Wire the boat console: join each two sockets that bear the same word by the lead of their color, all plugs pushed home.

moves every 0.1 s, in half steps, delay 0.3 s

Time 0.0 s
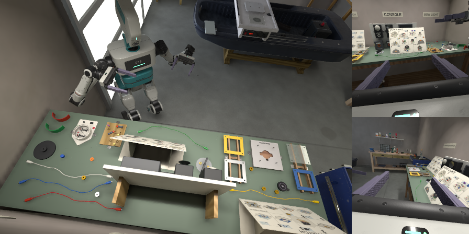C558 R446702432596507475474504403128e338758441 L524737500467507406406489532128e510791595

hold
R500496500 L500496500
R500488500e500488500 L500488500e500488500
R500476500e499476502 L500476500e497474501
R500464500e500464500 L500464500e497464501
R500456500e499454497 L500456500e504458500
R500450500e499448495 L500450500e510456499
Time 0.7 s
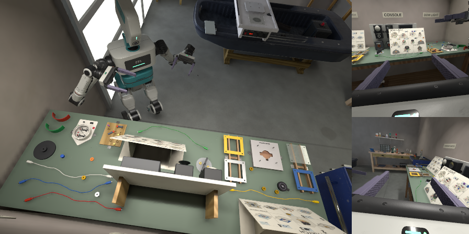C558 R446699432596507475474504403128e338755440 L524734500467507406406489532128e510788595

R500454500e499454497 L500454500e505458499
R500460500e500460500 L500460500e500460500
R500462500e500462500 L500462500e499460502
R500460500e500460500 L500460500e500460500
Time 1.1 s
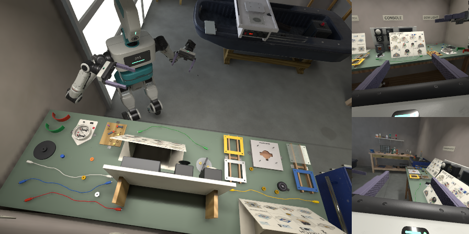C558 R446688432596507475474504403128e338745440 L524724500467507406406489532128e512778595

R500460500e500460500 L500460500e500460500
R500462500e502464501 L500462500e498462499
R500462500e502464501 L500462500e498462499
R500460500e500460500 L500460500e500460500
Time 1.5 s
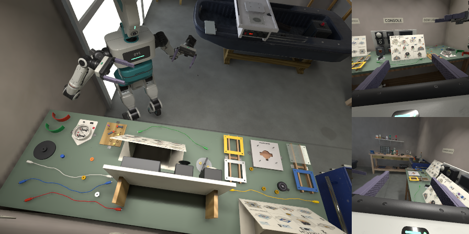C558 R446680432596507475474504403128e338736440 L524715500467507406406489532128e512769595

R500460500e500460500 L500460500e498460499
R500460500e500460500 L500460500e498460499
R500460500e500460500 L500460500e498460499
R500460500e500460500 L500460500e499460502
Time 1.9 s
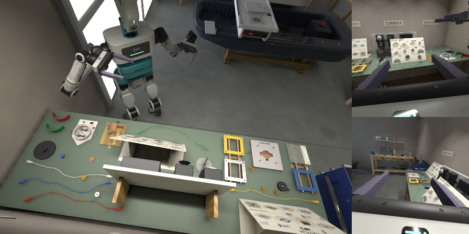C558 R446671432596507475474504403128e338727440 L524706500467507406406489532128e512760595

R500466500e501466503 L500466500e495462501
R500476500e502478508 L500476500e487468499
R500488500 L500488500e489484498
hold
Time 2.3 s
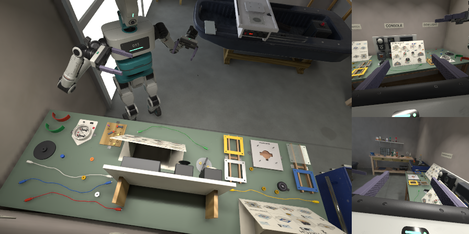C558 R446662432596507475474504403128e338718440 L524698500467507406406489532128e511751595

hold
hold
hold
hold
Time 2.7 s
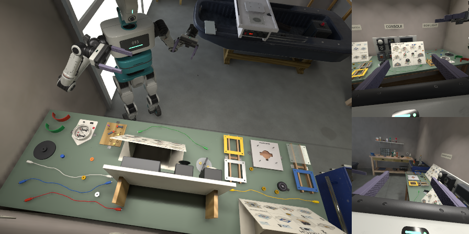C558 R446661432596507475474504403128e338717441 L524696500467507406406489532128e510750595

B504500500
L500500500 B512500500
B522500499
B533500499
B543500499
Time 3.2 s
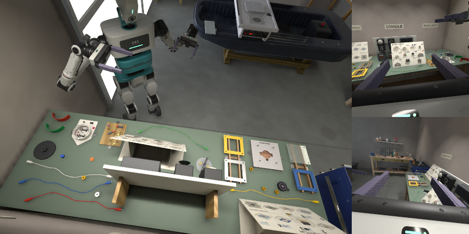C558 R446661432596507475474504403128e339717439 L525696500467507406406489532128e511749593

B550500499
B556500498
B561500498
B564500498
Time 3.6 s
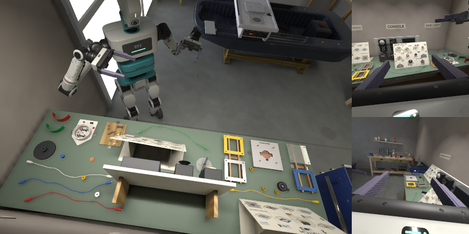C558 R454661418596507474474504404128e348717424 L533696485467507406406489532128e520750578

B565500498
B565500498
B562500499
B558500499
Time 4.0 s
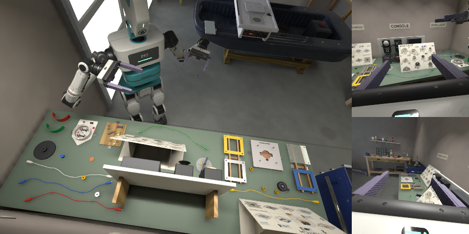C558 R467661394596507474473504404128e361717400 L546696461467507406406489533128e535749553

B552500499
B545500499
B537500499
B527500499
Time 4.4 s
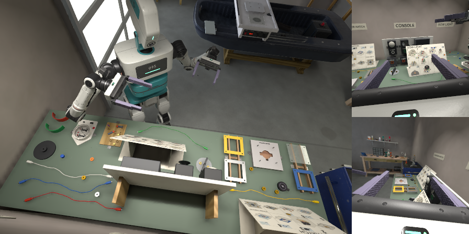C558 R480661370596507473473504404128e374717377 L560696437466507406406489533128e548749530

B516500499
B506500500
hold
hold
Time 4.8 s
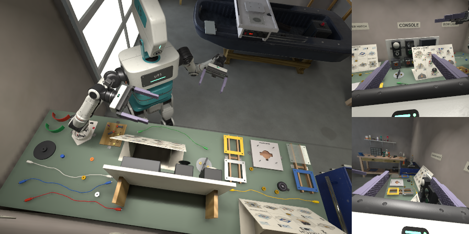C558 R488661357596507473473504404128e380717367 L567696423466507406406489533128e555749518

hold
hold
hold
hold
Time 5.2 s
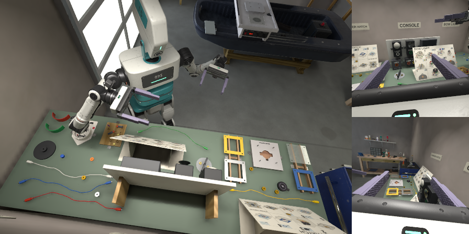C558 R488661357596507473473504404128e380717367 L567696423466507406406489533128e554749518

R487502483502502508460 L494498482505508499460
R472504465506506520460 L488496462513518498460
R452508445510514530460 L476490439519528495460
R434514432512522538500 L464486424525536494500
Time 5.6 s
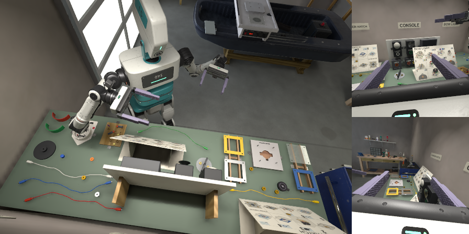C558 R486661355596510473472504404128e379716366 L567696422464509407407489535128e557748518

R425520431514526539460 L457484427526532492460
R422522439514530534460 L456482438525524489460
R423528446513534529460 L457482455521516489460
R421534450513538524468 L460482469518508490460
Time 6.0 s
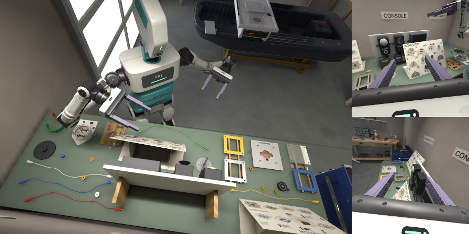C558 R474664341585537461458503409077e369698368 L560693407443526422418484554088e586728513

R421540457514538520500 L467484478514502492500
R424540463511536516500 L473488486511498493500e519444476
R429540466510536515500 L475488492510498492460e516492454
R438540472510532511500e460448567 L475490494511496493477e514504446
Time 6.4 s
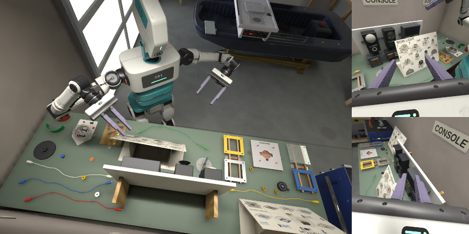C558 R456671330563556446434502425025e363688374 L551690399440542432421482558067e599699510

R443536475509526508500e450428594 L477492495512494491500e513500447
R441532481506524506500e468444576 L474490501512492491500e513494444
R435538477507528504500e479464562 L471492501516486489500
R419548467510534503500e482464564 L467496504521478485500
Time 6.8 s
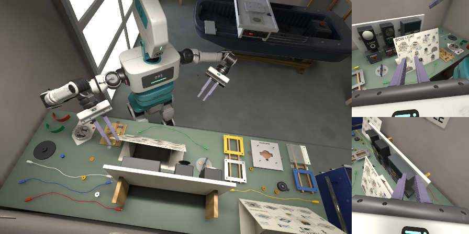C558 R442680323544565438418500443025e354677388 L546688397445552434418482554025e603698499

R409556466511536502500e486468562 L465498507525470485500
R405558468509536501500 L469504509527464486500
R407558469507536500500 L475514506527460486500
R408558467507534500500 L482522503528456489500
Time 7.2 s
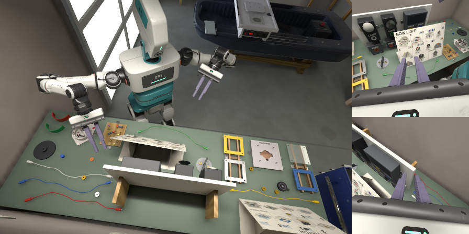C558 R425690317526570434407501464025e350670402 L539687398462567436409483537025e605691481

R408558467505534499500 L487530502526454492500
R408558470505534499500 L494538499524452496500e478442444
R410558471505536499500 L502548497522452499500e476448462
R410558471504536498500 L512556496519450500500e482458475
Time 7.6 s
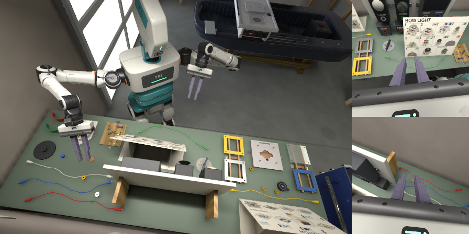C558 R404703309509574433401503490025e349665410 L535692399488582444401487502025e602677461

R408560470505536496500 L524566491516450500500e488470488
R408558470505536496500 L534576490512450503500e494492494
R411558469503536495500 L547584489506450501500
R413558470502536497500 L557588488503452499500
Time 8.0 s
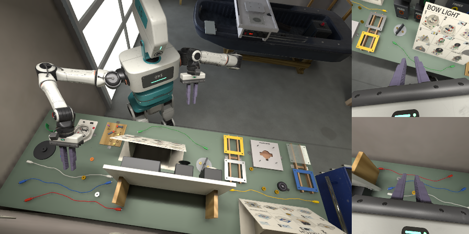C558 R384716302493576436402505518025e349664410 L537704398508589456407491464025e598667455

R410558471502536497500 L566586488501454498500
R411558469503536495500 L572582492499456495500
R413558470503536495500 L578578496501460491500
R413560470500536496500 L579574497502462489500
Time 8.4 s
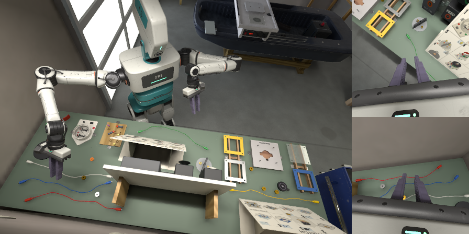C558 R364729295479579442411508544025e350667404 L550724395523591465427492432025e599674454

R413560470500536496500 L571562499503468490500
R413558470500536493500 L554542500502476492500
R413558470500536493500 L532522501501486494500
R414558469499536495500 L512508500502494497500e501496498
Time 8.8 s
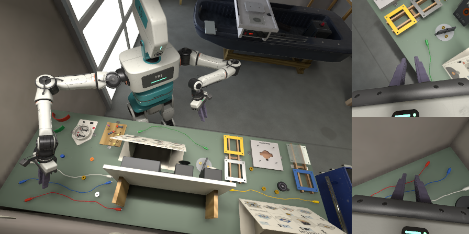C558 R344743289467581451426511567025e352674394 L566740395538589475449498414025e601682456

R416556468496536495500
R420554470496534495500
R435546477497528498500
R458532484497520498500
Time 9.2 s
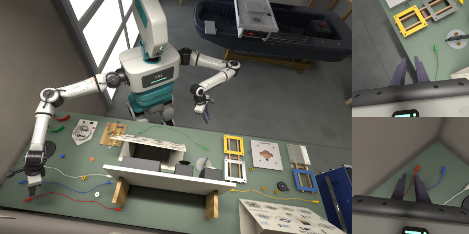C558 R324756282459582461448515584025e357686382 L571743395542588479455500411025e601683456

R478516489497512498500
R491504495
R499500497499500502500
hold
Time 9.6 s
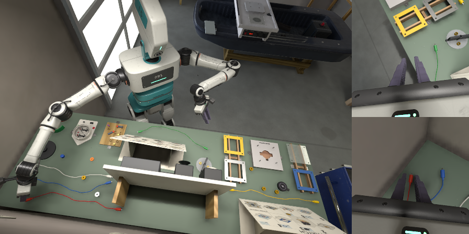C558 R314763278456583466463517591025e365696372 L571743395542588479455500411025e601683456

hold
R501514498
R502530497500502500500
R503544495 L500500500
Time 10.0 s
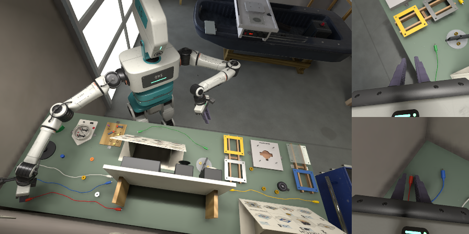C558 R314763278455583466463517591025e365696372 L571743395542588479455500411025e601683456

R502546497
R501536498
R500524500
R500514500
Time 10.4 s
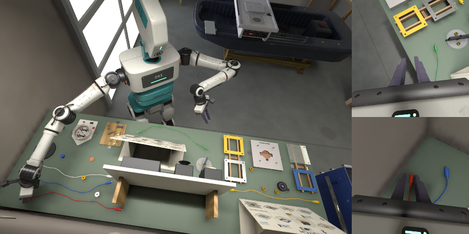C558 R314772277455583467464517592025e369700369 L571743395542588479455500411025e601683456

R500508500
hold
R500508500500500500476
hold
